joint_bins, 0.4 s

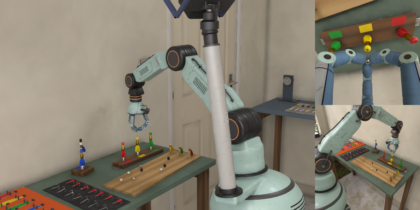R joints 10 38 72 2 63 -58, 581 -101 144, -1 0 -100, 67 74 0, 7, tips 0 -11 132, 10 6 132, -10 5 132. Torso joints 265. Base. Camera -676 1250 679, 62 -75 -22, -77 -63 -2

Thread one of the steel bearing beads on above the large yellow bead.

128 135 133 128 117 128 0 128 128 128 128 128 128 128 128 128 128 128 128 128
